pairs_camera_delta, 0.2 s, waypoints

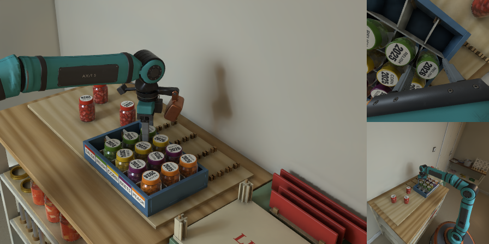R -112 28 1550, -3 85 53, 11 -52 85, 68. Camera 946, 3 -85 -53

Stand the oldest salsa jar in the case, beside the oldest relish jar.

position x=+0 y=-21 z=-12
